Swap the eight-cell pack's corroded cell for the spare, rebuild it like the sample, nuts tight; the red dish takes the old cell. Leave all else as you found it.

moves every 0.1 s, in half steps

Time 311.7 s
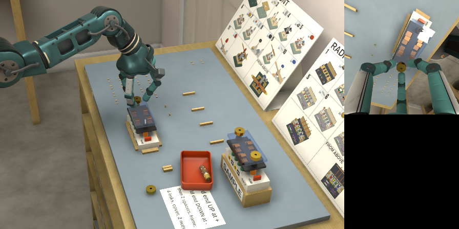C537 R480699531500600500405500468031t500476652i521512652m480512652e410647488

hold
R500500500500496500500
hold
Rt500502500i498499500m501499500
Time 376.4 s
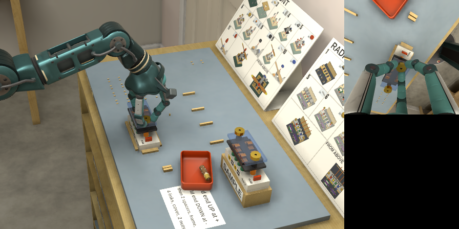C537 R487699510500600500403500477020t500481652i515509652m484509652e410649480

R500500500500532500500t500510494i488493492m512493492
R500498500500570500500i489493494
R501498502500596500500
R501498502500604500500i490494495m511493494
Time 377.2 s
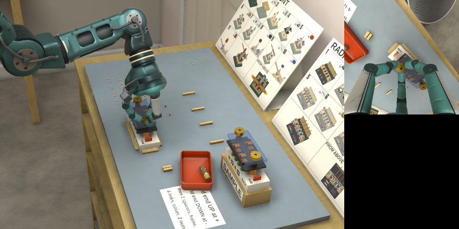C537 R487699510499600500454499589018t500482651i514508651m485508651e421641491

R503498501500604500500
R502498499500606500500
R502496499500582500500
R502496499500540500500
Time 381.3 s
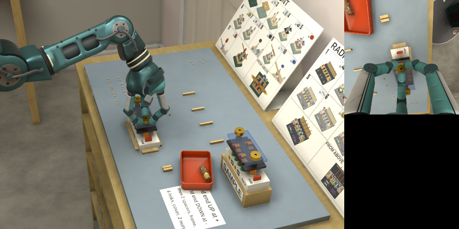C537 R487699510500600500412499548018t500482651i514508650m485509651e414646486

R503498501500606500500
R503498501500606500500
R503498503498606501500
R503498503498604501500
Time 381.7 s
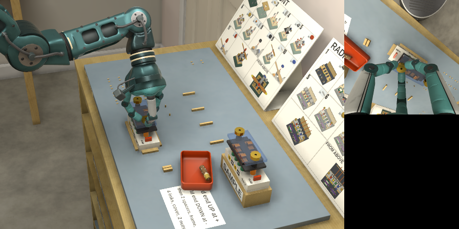C537 R487699510500600500472500596018t500482651i515508650m485509651e426638493

R503498501500598500500
R502496499500562500500
hold
hold
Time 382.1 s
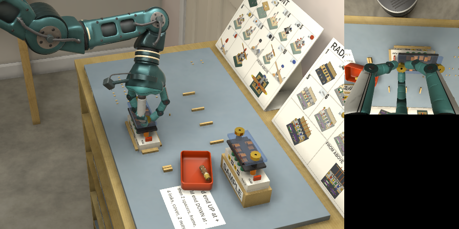C537 R487699510500600499518501598018t500482651i515508650m485509651e433630496

R500498500503500501500
Rt500504498i496497498m505496497
Rm505496497
Rm505496497
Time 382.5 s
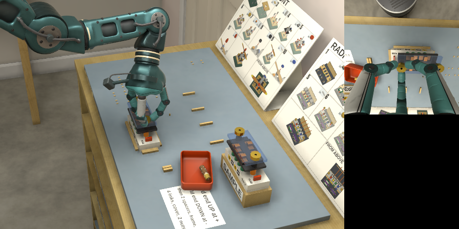C537 R487699510499600500518500598019t500482651i515509651m485509651e434630496

Rm505496498
R501498502
R503496503
hold
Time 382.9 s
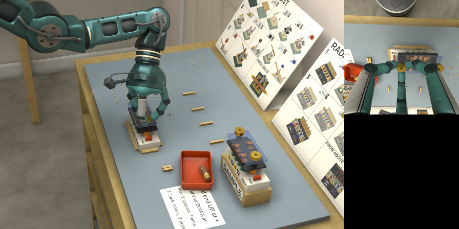C537 R488699511499600500518500598019t500481651i515509651m485509651e434630496

hold
Ri496497498m506496497
hold
Rt500502499i498498499m503498499
Rt500501500i499500500m499500500
R497500499500496500500t500499500i501500500
R497500499500490500500t500499500i502501500m499501500
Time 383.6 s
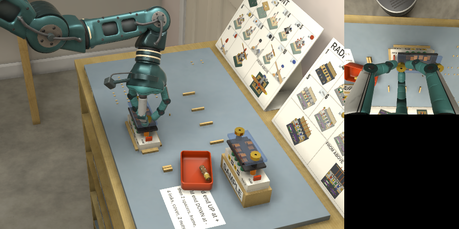C537 R488699511499600500518500598021t500480652i516509651m484509652e434630496

R498500501500468500500t500498500i502501500m498501500
R501500502502432499500
R498502501500404500500
R497500499499396498500t500499500i501501500m498501500
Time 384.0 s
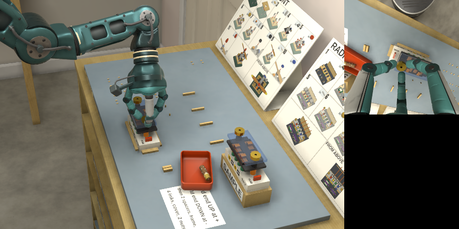C537 R488699511499600501472499596025t500478652i518510651m482510652e426637494

R497500497499396498500t500498500i502501500m498501500
R497500497500396500500
R499500498500394500500i502501500
R499502498500394500500i502501501m499501500
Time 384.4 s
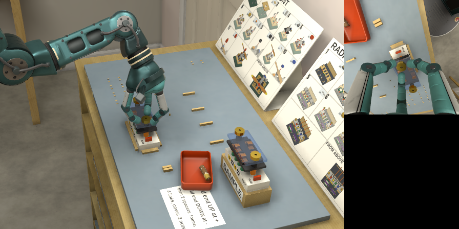C537 R487699511499600500413499549029t500476652i519511651m480511652e415646487

R499502498500396500500t500499500
R499500498500396500500m499501501
R501500497501418497500
R501500497501460497500
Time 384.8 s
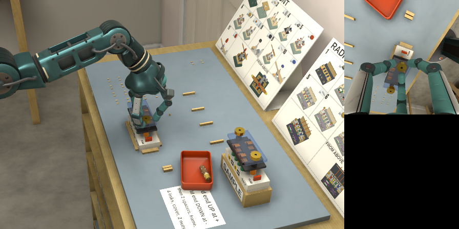C537 R487699510500600500402500479032t500476652i521512652m479512653e410649480

hold
hold
hold
hold
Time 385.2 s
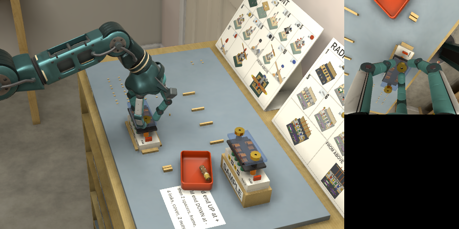C537 R487699510500600500403500475032t500476652i521512652m479512653e410649480

hold
R497502499
hold
hold
hold
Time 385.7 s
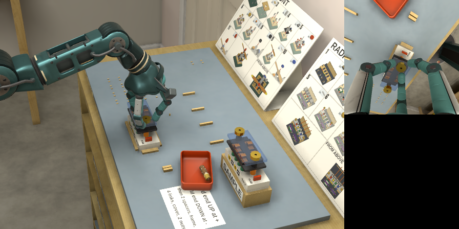C537 R487699510500600500403500475032t500476652i521512652m479512653e409649479

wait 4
Rm501499500
R500500500500502500500t500506500i495497500m506497500
R500500500500506500500t500511500i491495500m509495500
R503500501500516500500t500502499i496498498m504498498
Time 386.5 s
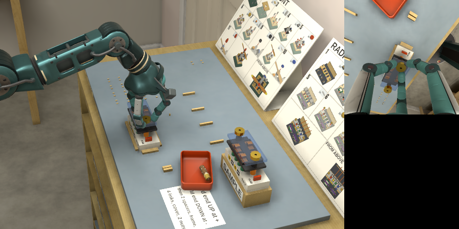C537 R487699510500600500403500477022t500481652i517510652m484510653e409649480

R500500500501550502500t500504497i493496496m508496495
R500500500501584502500t500508496i489494494m512493493
R500500500498602501500t500509496i490494495
R503498501497606499500t500509496i492495496m510494495
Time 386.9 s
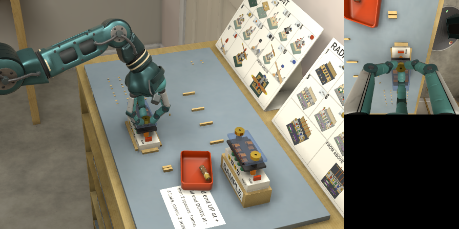C537 R487699510499600500405499530018t500481651i514508651m486508651e413647484

R503498501497606499500m510494495
R502498499500606500500i492495496
R502498499500606500500i492495496
R502498499500604500500
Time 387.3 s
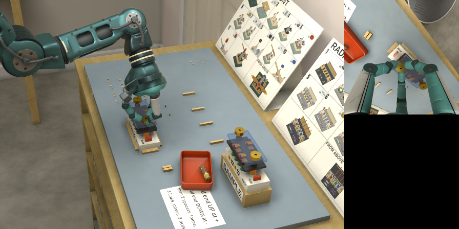C537 R487699511500600501454499589018t500481651i514508651m486508651e422640492

R502498499500604500500
R501498497498598501500
R499498498498562501500i492494495m510493494
R499498498i492494495m509493494
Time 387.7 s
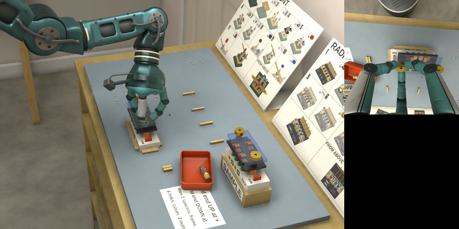C537 R487699510500600500517500599018t500481651i514508651m486508651e433631496

Ri492494495m509493494
Ri492494496m509493495
Ri492494495m509493495
Ri492494495m509493495
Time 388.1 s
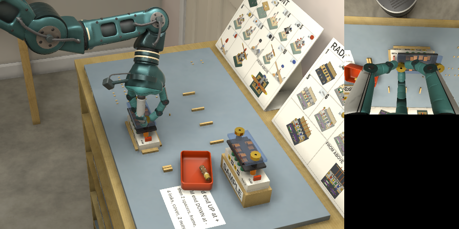C537 R487699510500600500518500598018t500481651i514508651m486508651e434630496

Rt500507498i494495497m507494497
Rt500502499i498498499m502498499
R502498499502498499500t500499500i501500500m499500500
R499500498502492499500t500499500
R499500498500482500500t500498500i501501500m499501500
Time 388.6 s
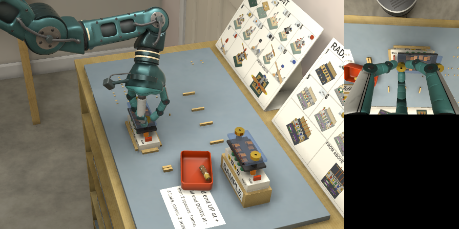C537 R487699510500600500517500599021t500480652i516509651m484509652e433631496

R500500500500450500500t500498500i501501500m499501500
R500500500502414499500m499500499
R498500501500398500500i501500499
R497500499500394500500
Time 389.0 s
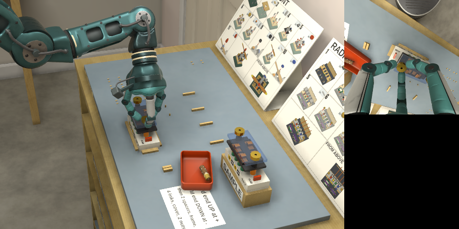C537 R487699510499600500464500593024t500478652i517510651m483510651e424639493

R497500499500394500500t500499500i502501500m498501500
R499500498500396500500t500498500i503502501m497502501
R499500498502396499500t500498501
R499502498502396499500i502501501m498501501
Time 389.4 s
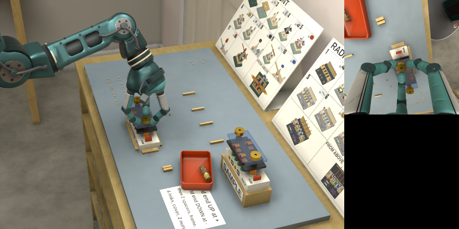C537 R487699510499600500409499540029t500477652i520511651m481511652e414646485

R499502498499394498500i501501501
R499500498499402498500m499501501
R502500499502440499500t500499500
R502500499502478499500
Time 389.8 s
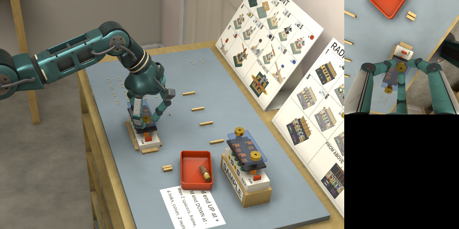C537 R487699510500600500403500477031t500476653i521512652m479512653e410649480

R500500500500496500500
hold
Rt500503500i498499500m503498500
Rt500509500i493496500m508496500
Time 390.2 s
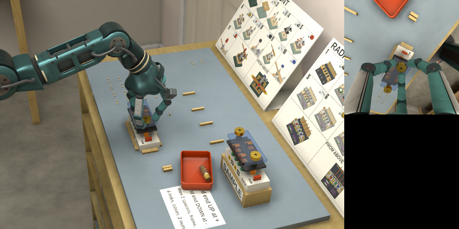C537 R487699510500600500403500475029t500477652i520512652m480511653e410649480

R500500500500502500500t500502500i498499500m502499499
R500500500500506500500t500504498i494496497m507496497
R500500500500516500500t500507496i490494495m510494494
R500500500500550500500t500510496i489494495m512493495
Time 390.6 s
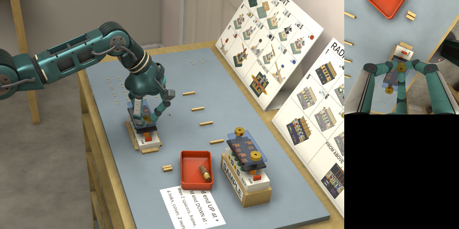C537 R487699510500600500401500485019t500481651i515509651m485509651e410649480

R501500502500586500500
R501500502500602500500m511494495
R501498502500606500500t500509496i489494494m512493493
R503500501498606501500
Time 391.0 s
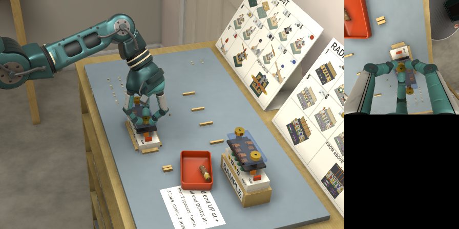C537 R487699510500600500417499556018t500482652i515508651m485508652e414646486

R503500501498604501500
R503498501500606500500
R503498501500606500500
R503498501500604500500
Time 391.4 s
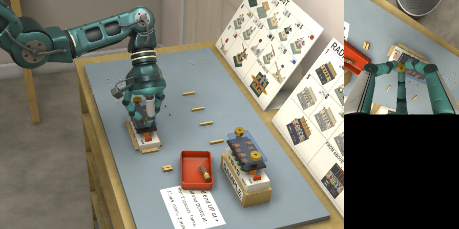C537 R487699510500600500481500598018t500482652i515508651m486508651e426638493

R503498501500598500500
R502498499500562500500
R502498499501522502500
hold
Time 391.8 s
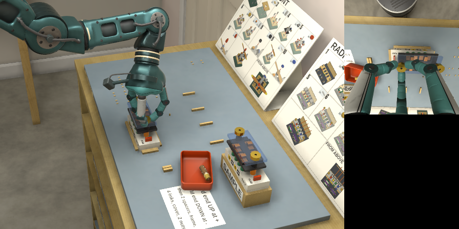C537 R487699510500600500518501598018t500482652i515508651m486508651e434630496

hold
Rt500507497i492495496m509495495
R500498500502498499500t500502499i497498499m503498499
R500498500500494500500t500499500i501500500m499500500
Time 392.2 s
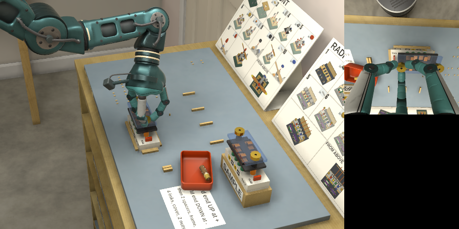C537 R487699510500600500517500599019t500481652i515509652m485509652e433631496

R500500500500484500500t500499500
R500500500500450500500t500498500i501501500m499501500
R498500501502414499500t500498500i502501500m498501500
R497500499500398500500t500498500
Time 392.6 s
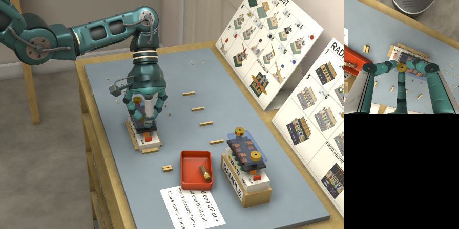C537 R487699510499600501473499596024t500479652i518510652m483510652e428636494

R497500499500396500500m498501500
R497500499500394500500t500499500i502501500m497502500
R497502499500394500500t500498500
R499502498500396500500i502501500
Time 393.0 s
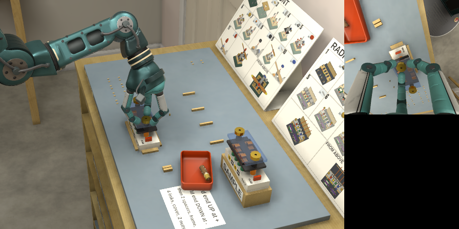C537 R487699510499600500413499549029t500477652i519511652m480511652e416645487

R499500498502396499500i502501501m498501501
R499500498502394499500
R499500498499402498500
R499500498499438498500
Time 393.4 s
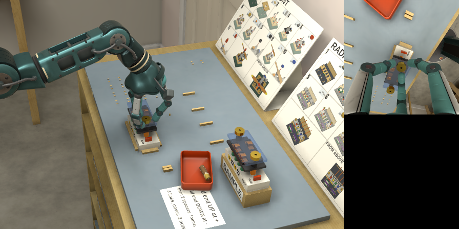C537 R487699510500600499402500479032t500476652i521512653m479512653e410649480

hold
hold
hold
R500500500t500502501i497498500m503498500
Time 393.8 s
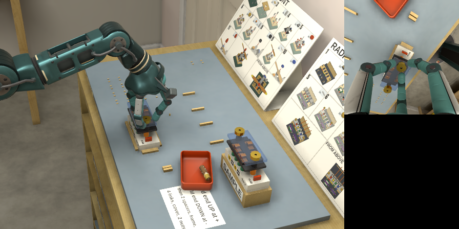C537 R487699510500600499403500475032t500476652i521512653m479512653e410649480

R500500500500502500500t500507501i492496500m508496500
R502500499500506500500t500504500i497499499m503499499
R502500499500516500500t500505498i493496497m507496497
R500500500500550500500t500508496i489494495m511494495
